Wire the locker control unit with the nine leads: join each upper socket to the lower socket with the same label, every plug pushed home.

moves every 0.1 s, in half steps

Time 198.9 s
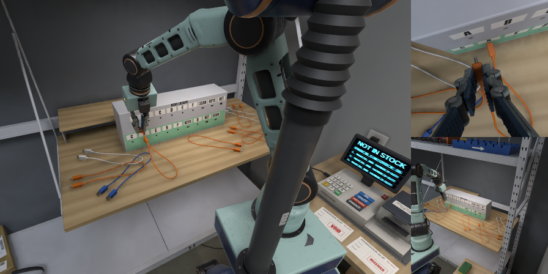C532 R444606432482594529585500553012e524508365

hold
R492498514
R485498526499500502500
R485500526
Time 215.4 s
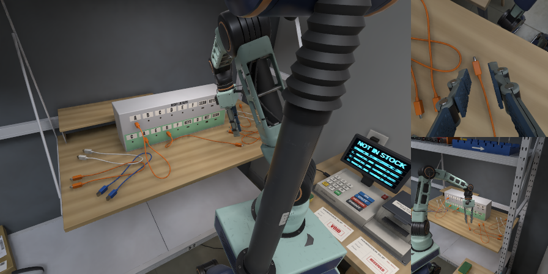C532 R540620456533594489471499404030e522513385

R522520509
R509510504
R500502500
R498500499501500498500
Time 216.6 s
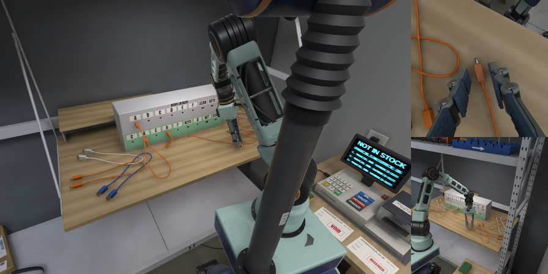C532 R541634457533594490472500404030e517518391

R500514500
R500510500
hold
hold
R500504500500500500490
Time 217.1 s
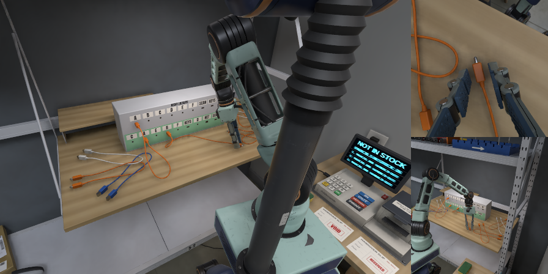C532 R541635457533594491472500404030e516519392

R500504500500500500490
R500504500499500502490
R500504500499500502490
R500502500500500500490
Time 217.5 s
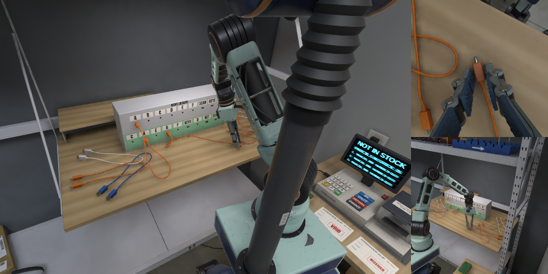C532 R541635457532594490472500404015e517519392

R500502500500500500481
R500502500
hold
R498494499
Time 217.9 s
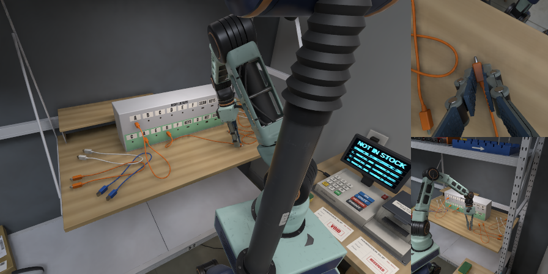C532 R541635457532594490472500404012e517519392

R494482498
R484470498500496500500
R470462494500490500500
R455460493499476497500
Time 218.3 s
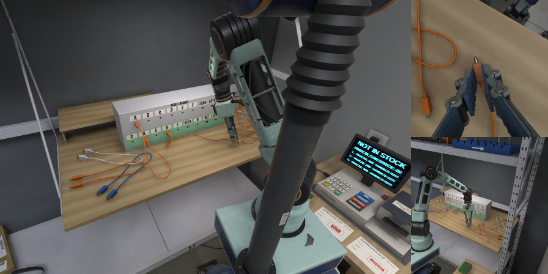C532 R538629457532594492476500403012e518516388

R443462492499460497500
R437468492498450499500
R437474490498444499500
R435478489498442499500
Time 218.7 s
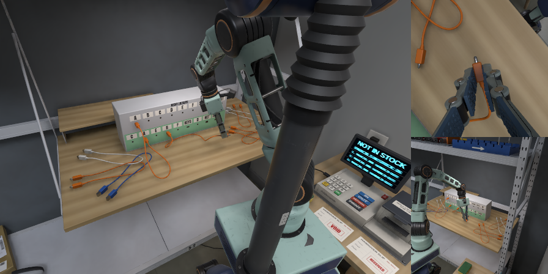C532 R523622455535594505517499401012e521512380

R433480490498442499500
R433482490496442499500
R433484490494442498500
R431484489494442498500
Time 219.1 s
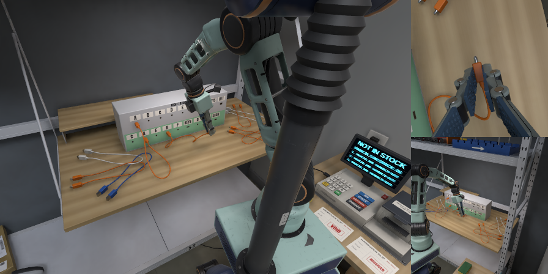C532 R508618453531594516557495418012e523510374

R429484489494442498500
R430484487493442497500
R432486486492442499500
R434486487493442501500
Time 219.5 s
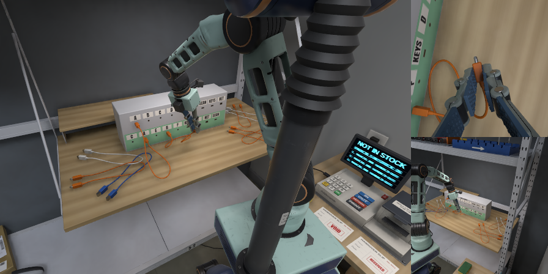C532 R495615451525594523584491446012e525509372

R435484485495442502500
R436486483496442505500
R438486484496442505500
R442486483497442507500
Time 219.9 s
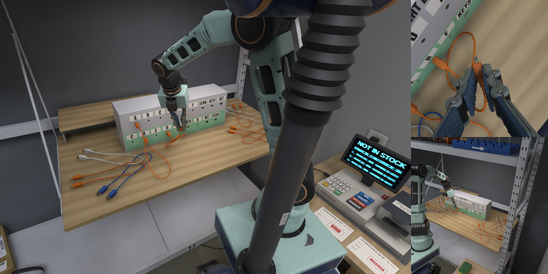C532 R479611447510595529599492493012e528507370

R443486481499442508500
R446486478501442509500
R445484476503442510500
R444484473503448510500
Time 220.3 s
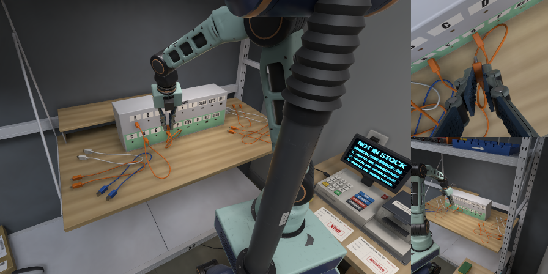C532 R467608442490595530594498535012e534505369

R440484472503456508500
R444488479502470505500
R454494492501484503500
R470500499
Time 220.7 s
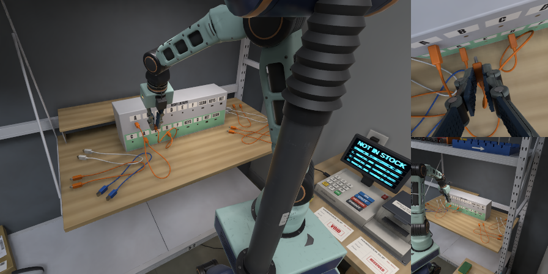C532 R456606439482594529585500552012e533505369

R487500501
hold
hold
hold
R494498515502498501500
